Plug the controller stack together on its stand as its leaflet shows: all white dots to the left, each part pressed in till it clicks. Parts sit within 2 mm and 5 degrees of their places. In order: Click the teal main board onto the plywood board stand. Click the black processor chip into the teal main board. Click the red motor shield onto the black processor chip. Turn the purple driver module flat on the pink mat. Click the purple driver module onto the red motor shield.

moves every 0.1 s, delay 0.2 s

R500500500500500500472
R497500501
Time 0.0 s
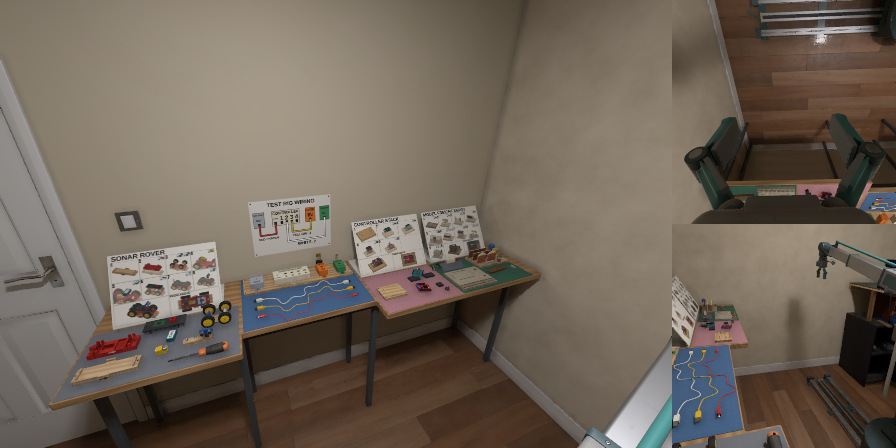C523 R729633372500600500406500465096e708582360

R492500503
R481501508
R469502513500501500500
R456503519
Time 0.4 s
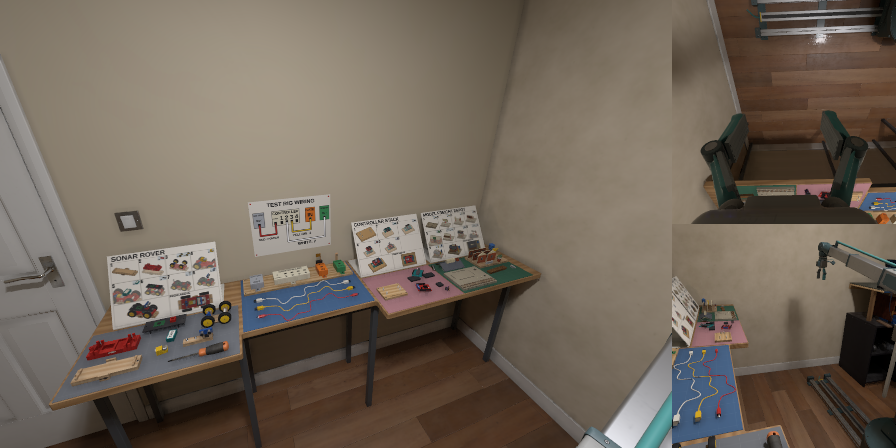C523 R725633374500600500406500465068e706582361

R445503523
R439503525500501500500
R437504526
R437504526500502500500
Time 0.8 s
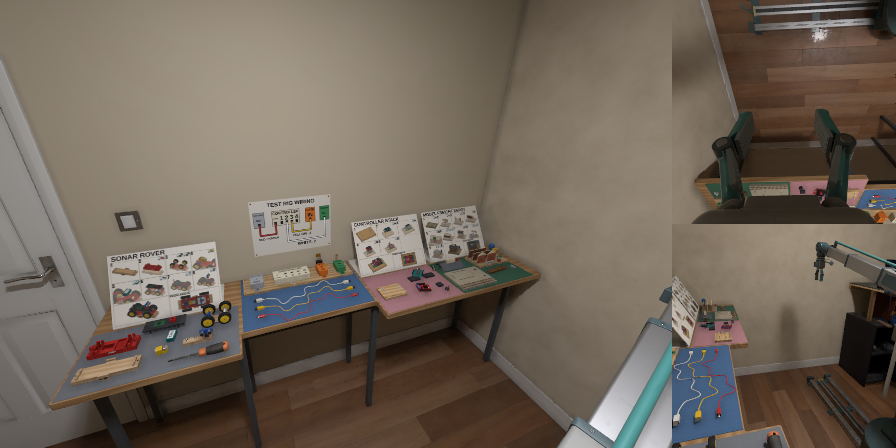C523 R707634381500600500406500466068e689584366

R436504526
R436504526
R436504526500501501500
R437504527500502501500
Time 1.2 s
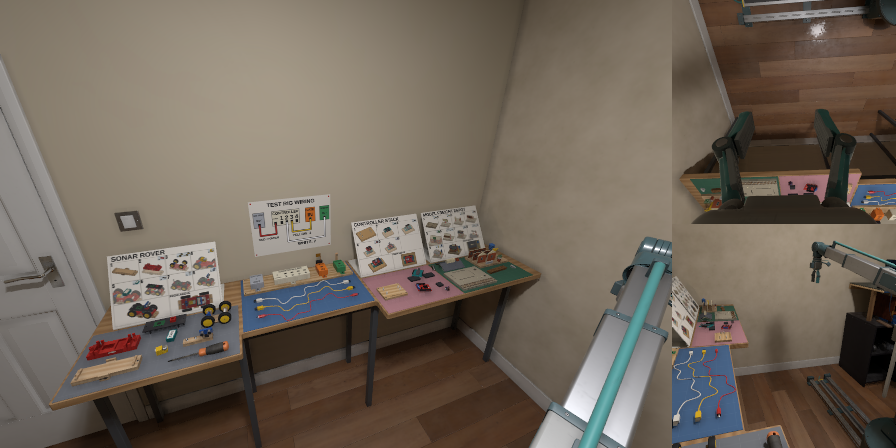C523 R687635389501600500406501467068e669585373

R437504527
R436504527
R436504526500501500500
R436504526
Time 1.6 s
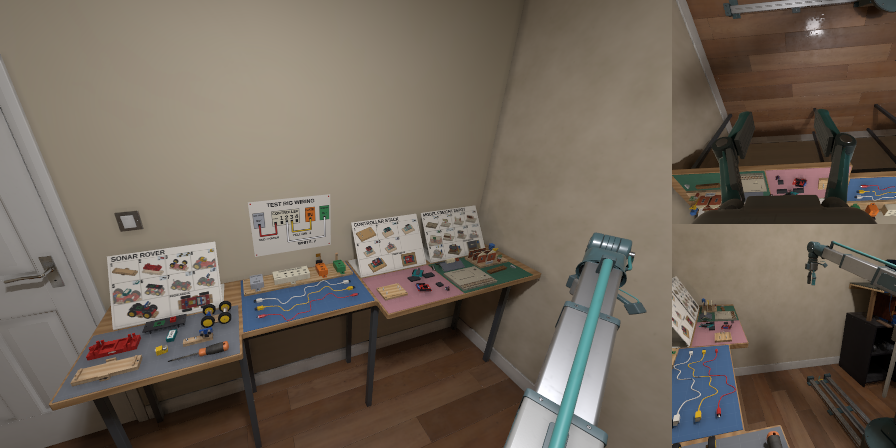C523 R662637399500600500405500469068e649587381

R436504526501502500500
R436503526
R437503526
R437503527500501501500
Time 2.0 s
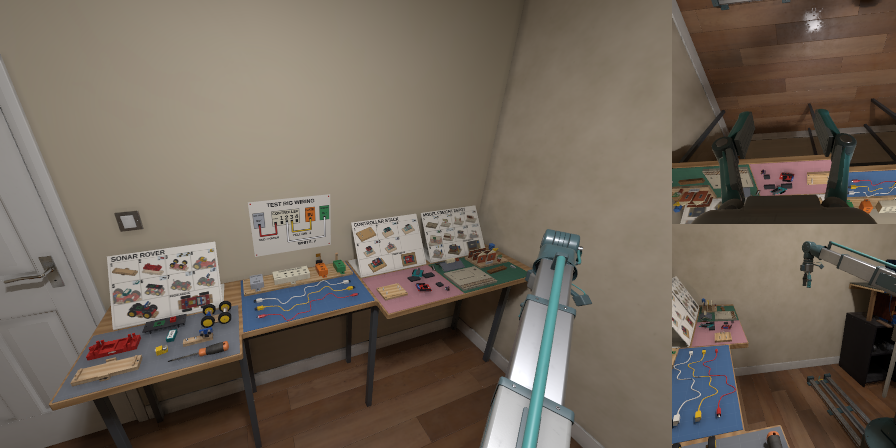C523 R643638407501600500404501471068e628588387

R437504527
R436504527500502501500
R436504526
R436504526
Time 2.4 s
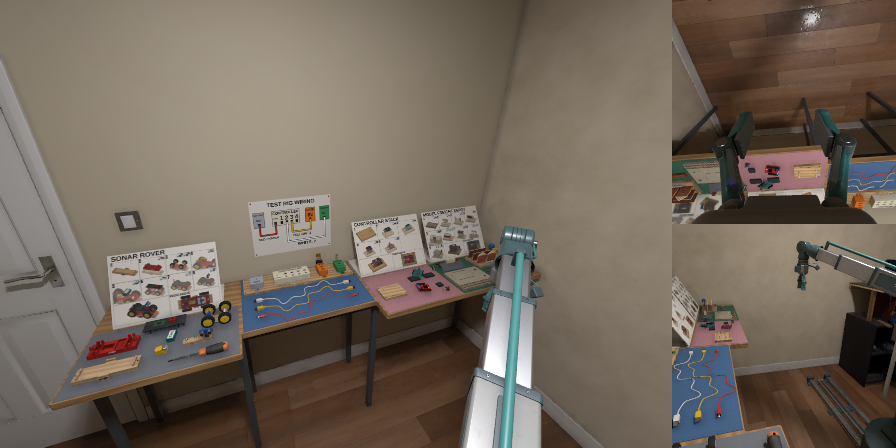C523 R621639416500600500404500472068e609589395

R437504526500501500500
R437504527
R436504527500502500500
R436504527
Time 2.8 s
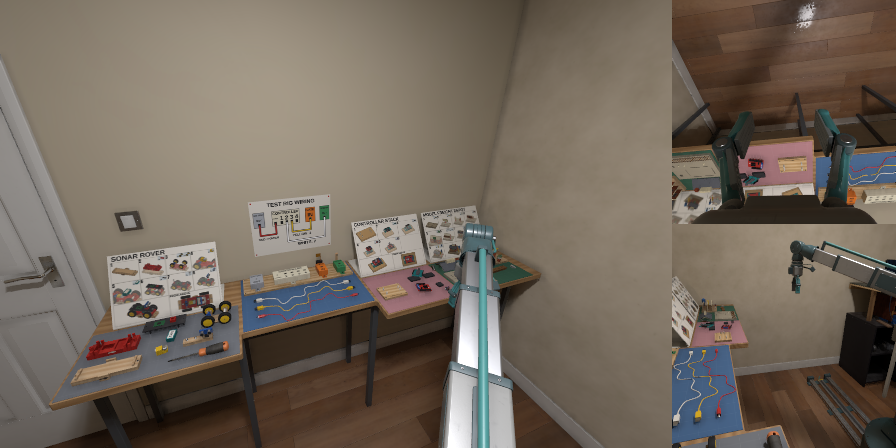C523 R599640424501600500404501473068e590591402

R436504526
R437504526500501501500
R437504526
R436504527501501501500
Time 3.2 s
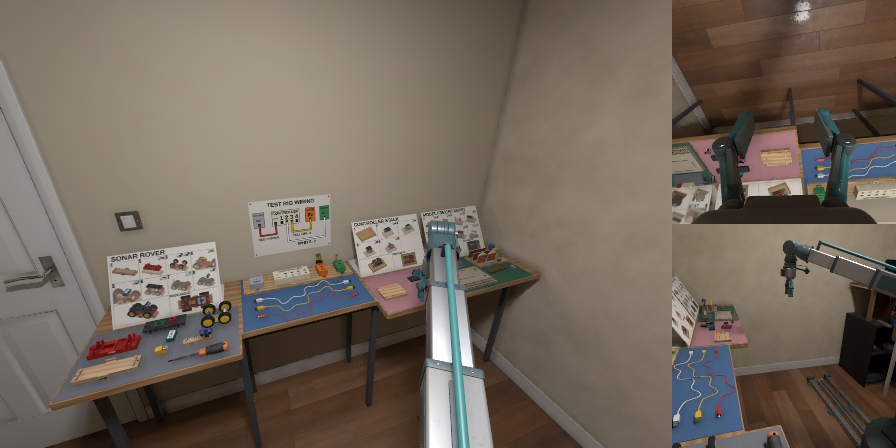C523 R574642434501600499403501475068e571592410

R436504527501501501500
R436504526500502501500
R436503526
R436503526500501500500
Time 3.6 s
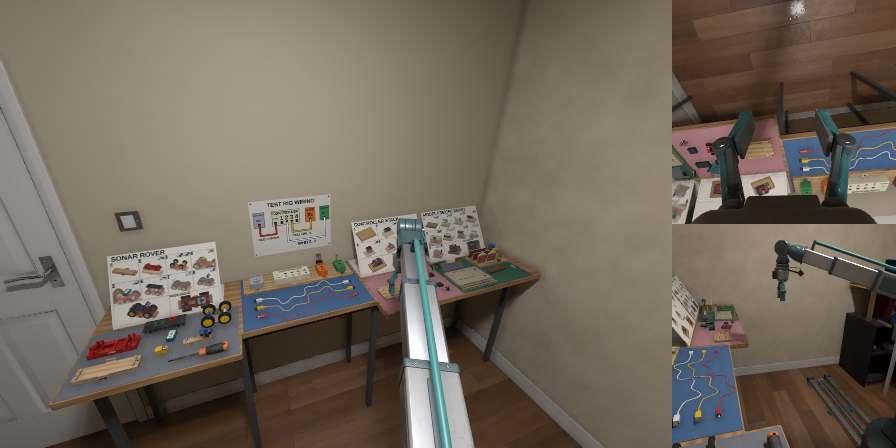C523 R552643443500600500403500477068e552593418

R436504526501501500500
R436504526
R436504527500502501500
R436504527
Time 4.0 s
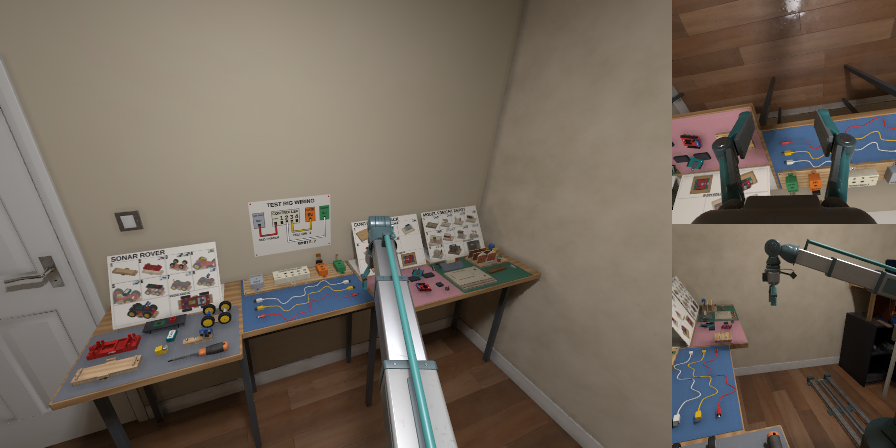C523 R530644452501600500402501478068e533594427

R436504527
R437504526500501500500
R437503526
R441503524501501500500
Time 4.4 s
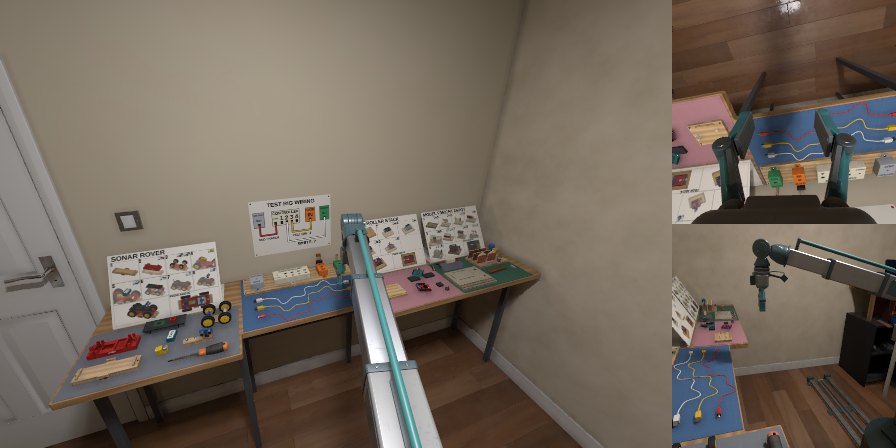C523 R508646461501600499402500480068e514594436

R446503522501501501500
R458503517
R470502513500501501500
R483501507
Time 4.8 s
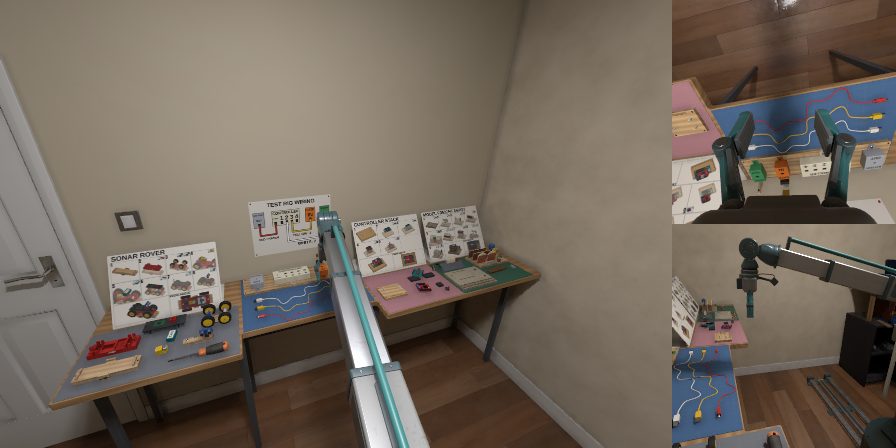C523 R490647468500600500402500481068e497595444

R492500503
R497500501
hold
hold
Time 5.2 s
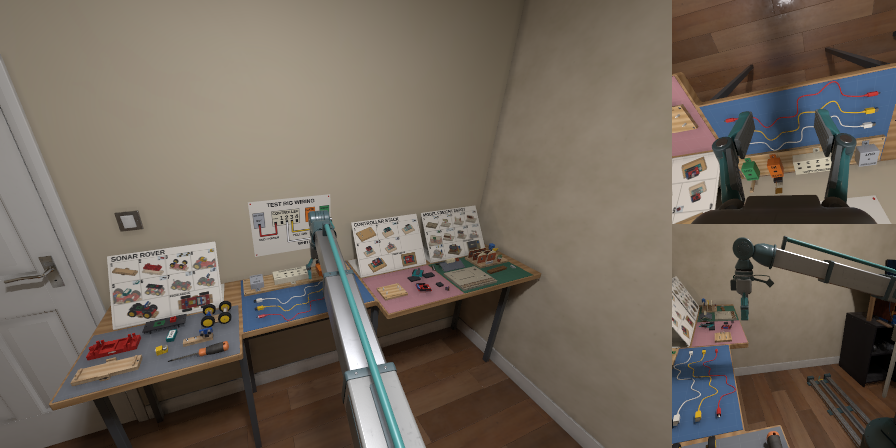C523 R487647470500600500402500481068e493595446

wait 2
B500496500
B500489500
B500481500
B500474500
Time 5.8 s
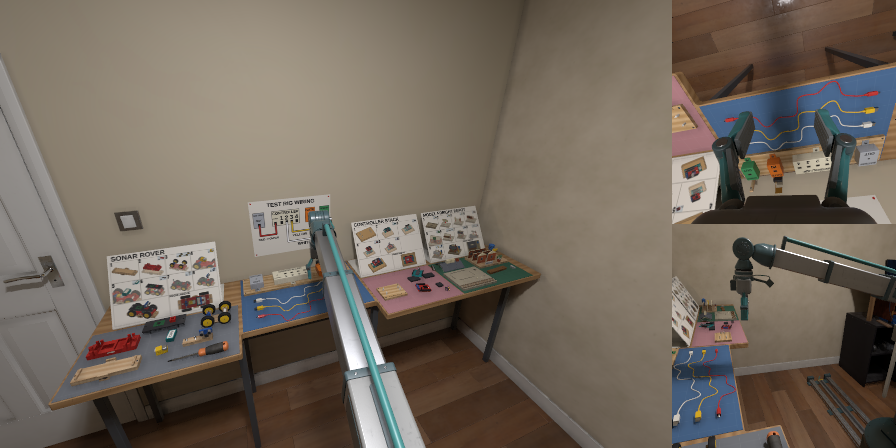C523 R487647470500600500402500481068e493595446

B500468500
B500461500
B499455500
B499450500
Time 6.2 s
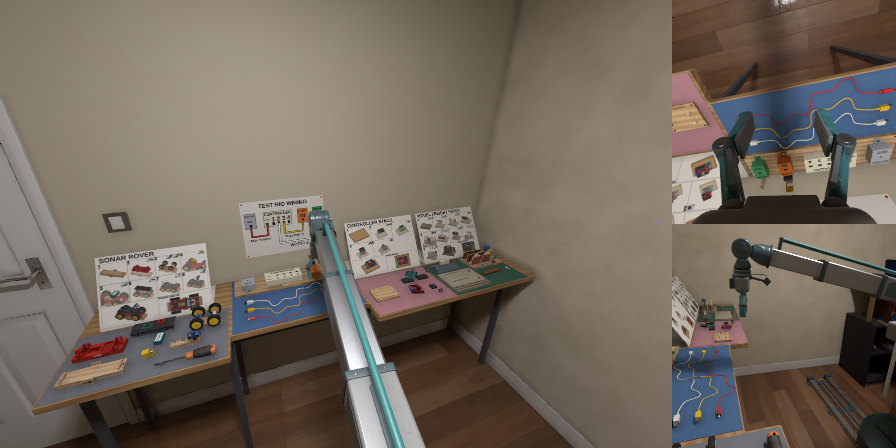C523 R487647470500600500402500481068e491595445

B500445500
B500440500
B500436501
B500432501
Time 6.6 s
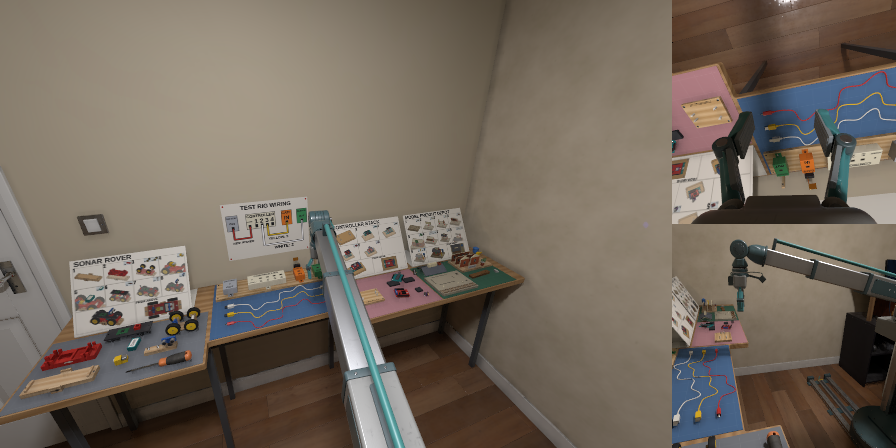C523 R487647470500600500402500481068e493595446

B499430500
B499428500
B500427500
B500427500
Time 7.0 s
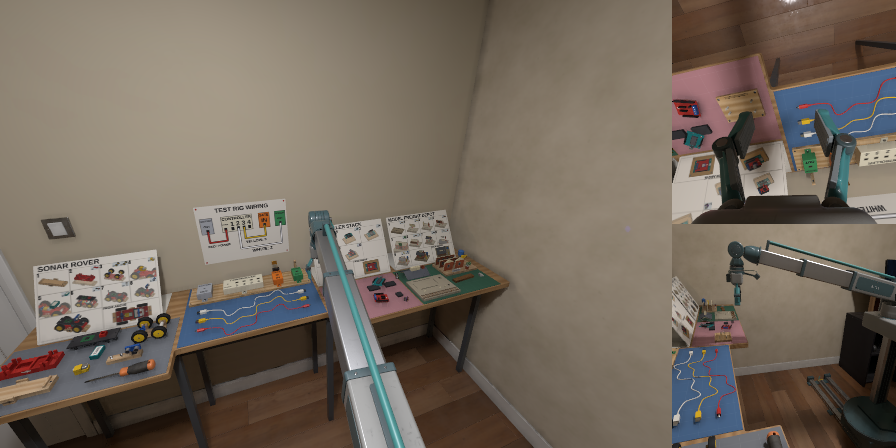C523 R487647470500600500402500481068e493595446

B499427500
B499428500
B500430500
B500432500
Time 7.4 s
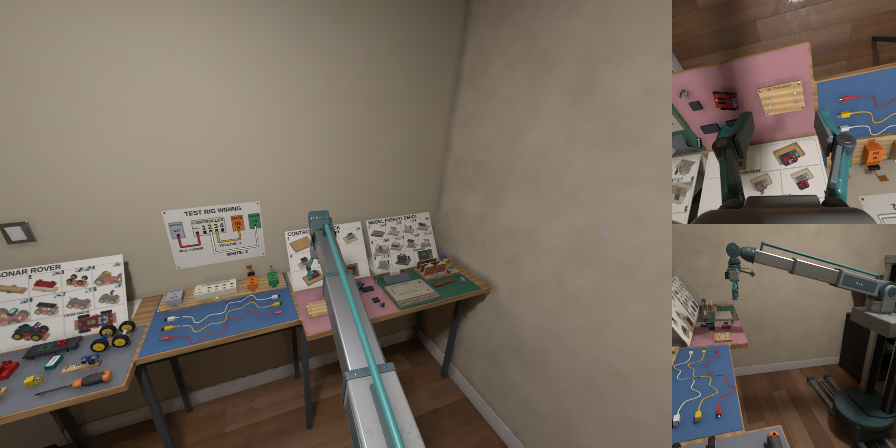C523 R487647470500600500402500481068e493595446

B499435501
B499439501
B500444500
B500449500
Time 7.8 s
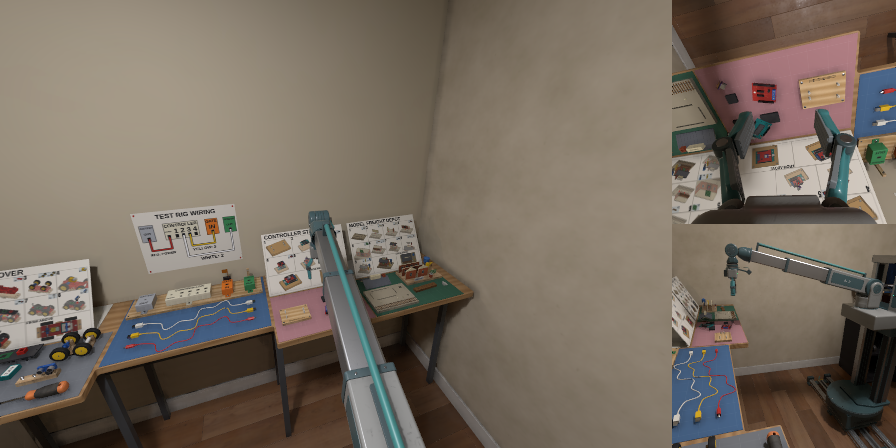C523 R487647470500600500402500481068e490595445

B499455500
B499461500
B500467500
B500474500
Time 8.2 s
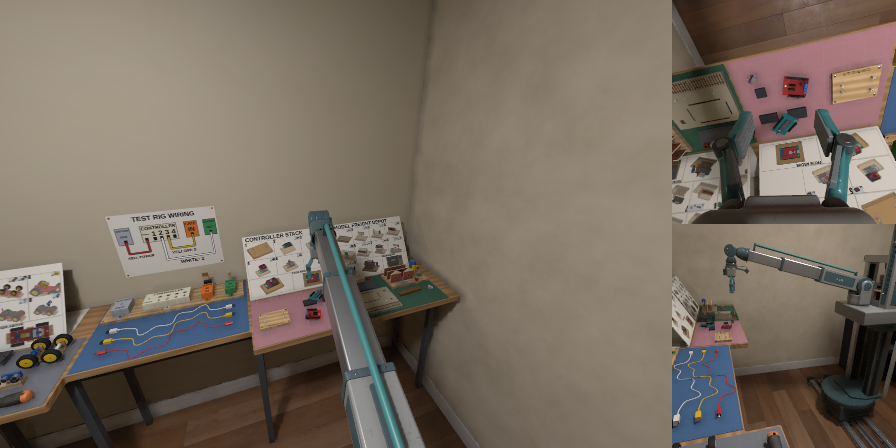C523 R487647470500600500402500481068e491595445

B500481500
B500488500
hold
hold
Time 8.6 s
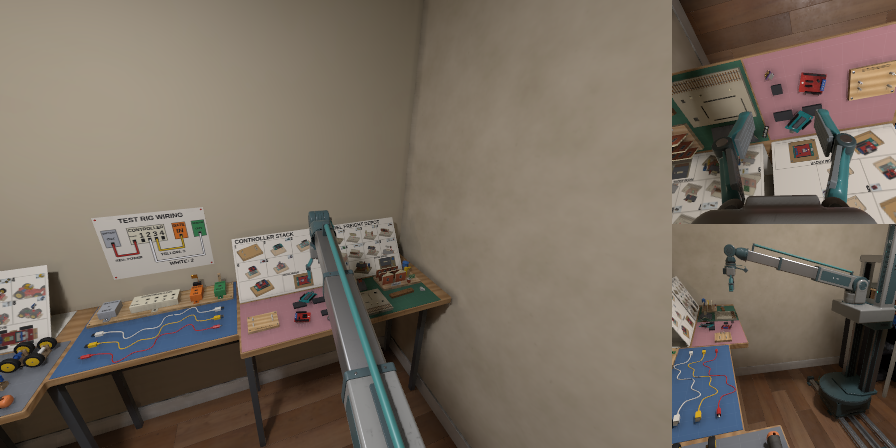C523 R487647470500600500402500481068e493595446

hold
hold
hold
hold
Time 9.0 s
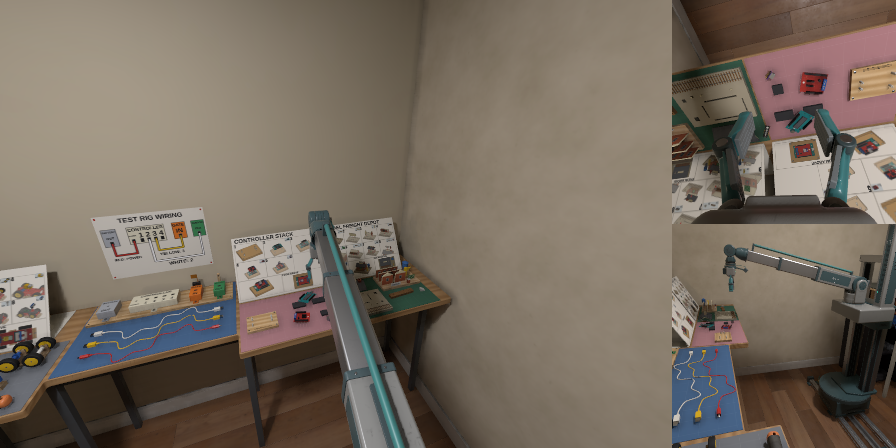C523 R487647470500600500402500481068e493595446

hold
R499504503500501500500
R497508507500503500500
R493517515499506500500
R489524522499509500500
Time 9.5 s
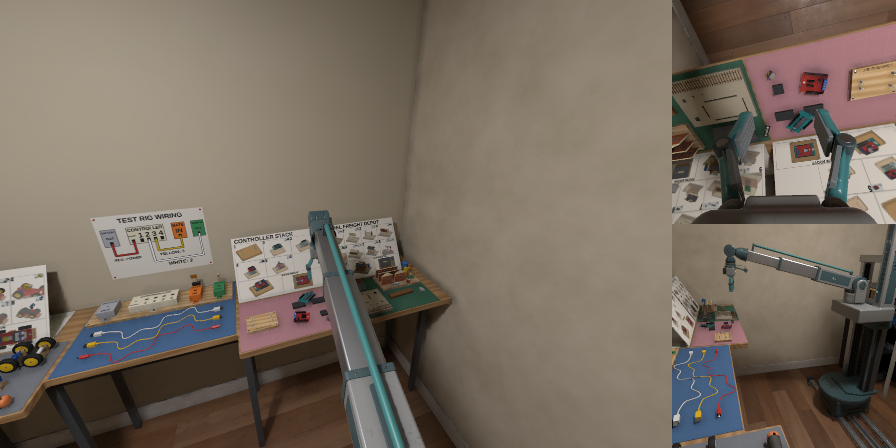C523 R487648470500600500402500482068e493596447

R485534530499513499500
R483540535499515499500
R482544539499517499500
R481546540499517499500
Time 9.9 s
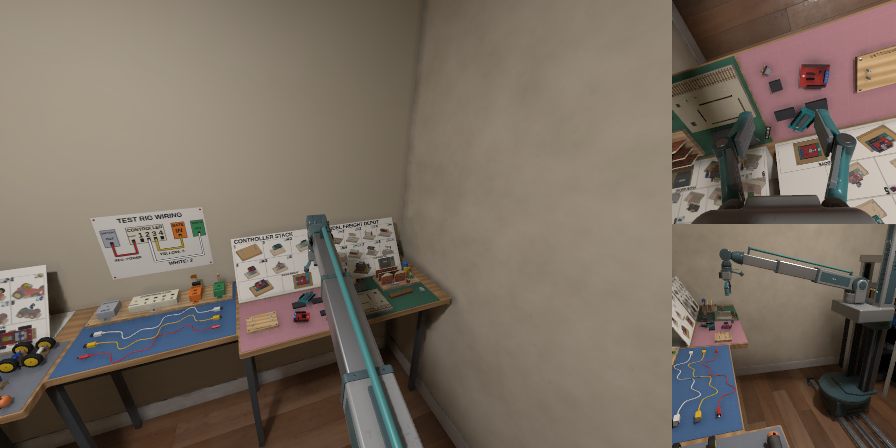C523 R482658479500600499400500496068e488605456

R481546540499517499500
R481546540499517499500
R481546540499517499500
R481545539499517499500
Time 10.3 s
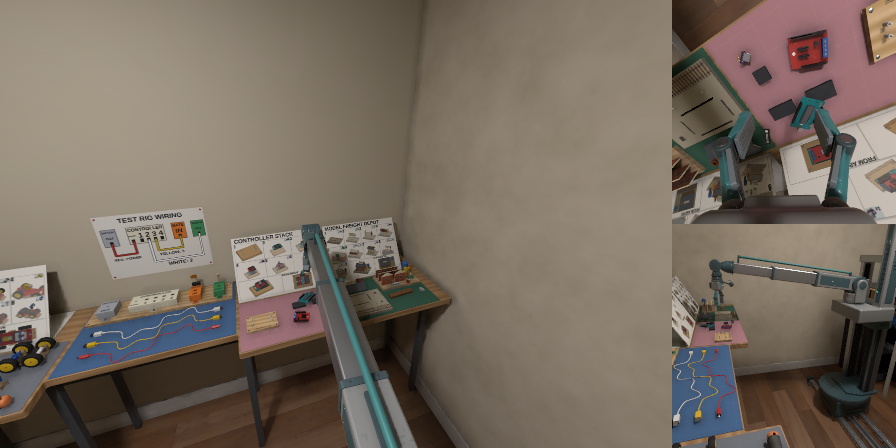C523 R476672491501600497401502514068e481619471

R482541536499516499500
R485534530499513499500
R490525522499509500500
R493516515500506500500
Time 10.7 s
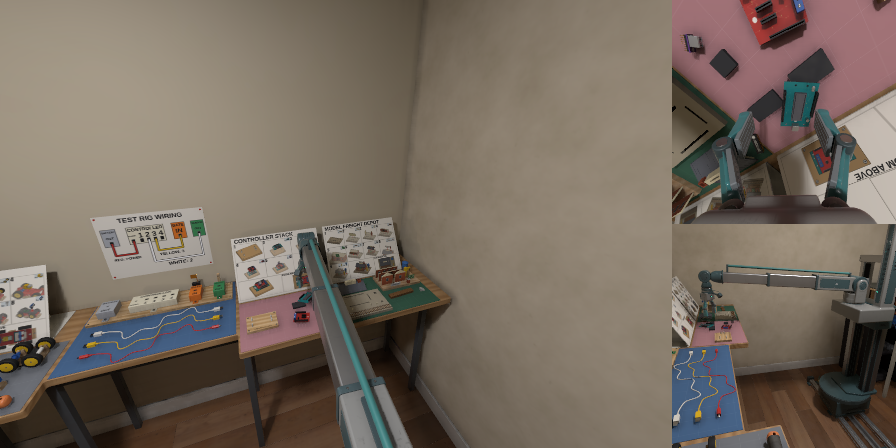C523 R470687504502600495406503533068e475632484

R497508508
R498504503
hold
hold
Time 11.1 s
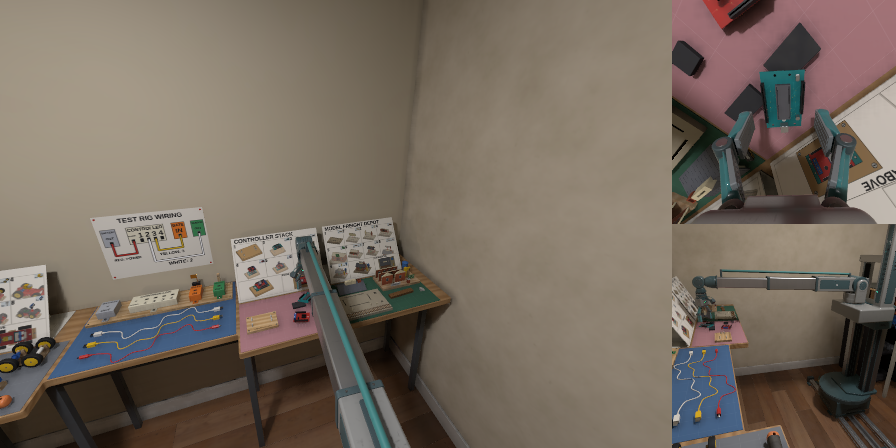C523 R468693509502600494408504540068e473636489

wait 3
R501504499
R501509498
R501516497
R501520497
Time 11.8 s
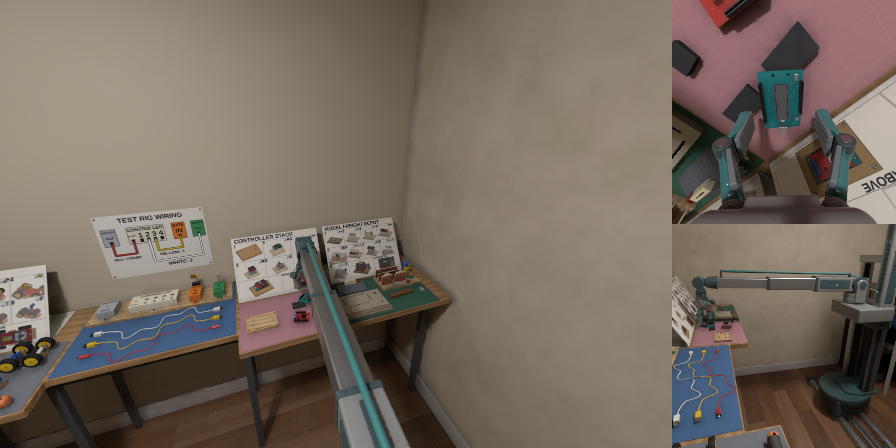C523 R468694509502600495408504540068e473637488

R501518497
R501513498
hold
R500503500500501500472
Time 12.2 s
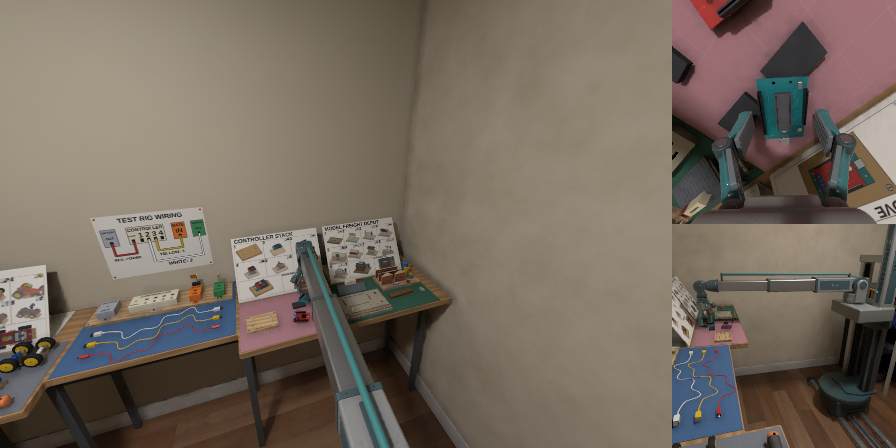C523 R468700508502600495408504540068e474642487

hold
hold
hold
hold
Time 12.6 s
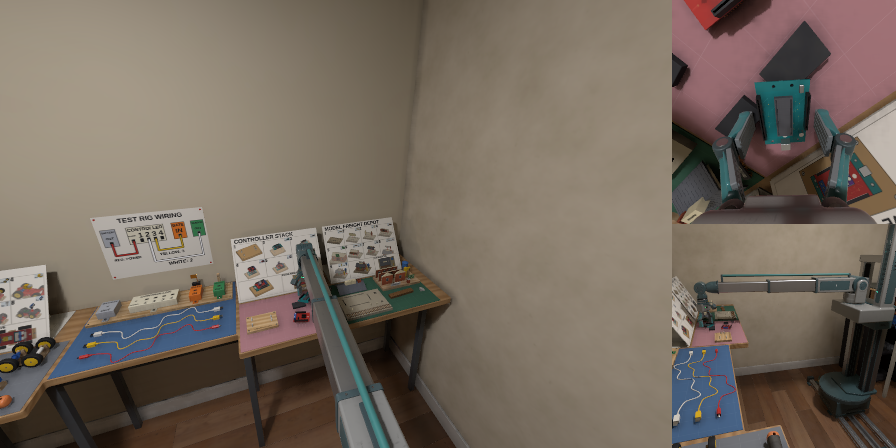C523 R468701508502600495409504540054e474643487

hold
R500499500
R500495499500499500500
R498490498500497500500
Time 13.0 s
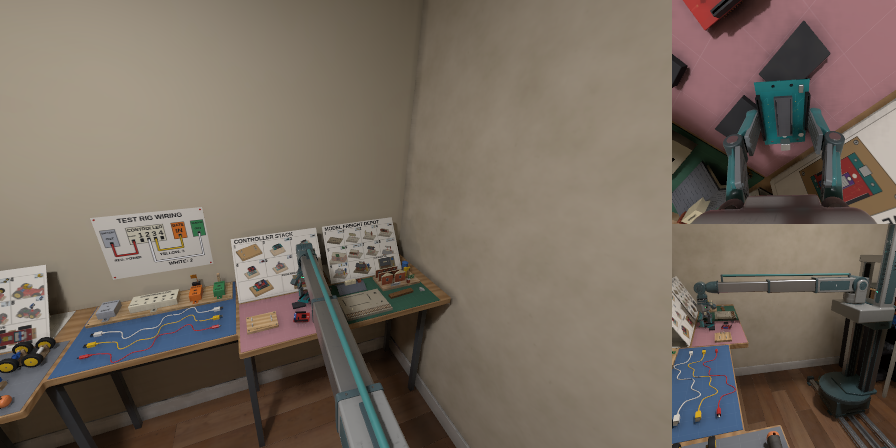C523 R468701508502600495409504540053e474643487

R493489494500490500500
R487490488500481501500
R479493481499468502500
R473493475499458504500
